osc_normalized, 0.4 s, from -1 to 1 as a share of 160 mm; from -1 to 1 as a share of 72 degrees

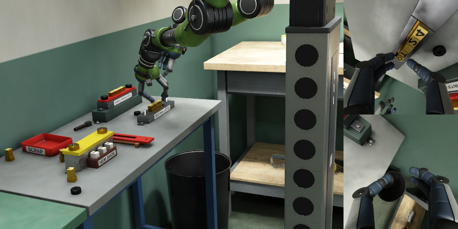R 543 -297 110, 56 -9 -82, 50 -75 43, 37, tips 0 -28 145, 12 27 147, -12 26 146. L 455 -61 61, -8 -39 -92, 90 37 -24, 26, tips 0 22 145, 12 -21 147, -12 -21 146. Base. Camera -350 1433 519, 43 -85 -30, -90 -43 -6

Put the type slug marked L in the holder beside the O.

[0.000, 0.000, 0.000, 0.000, 0.000, 0.000, 0.41, 0.000, 0.000, 0.000, 0.000, 0.000, 0.000, 0.000, 0.000, 0.000, -0.070, 0.338, 0.208, 0.071, -0.005, 0.343, 0.59, 0.000, 0.000, 0.000, 0.000, 0.000, 0.000, 0.000, 0.000, 0.000, 0.000, 0.000, 0.000]
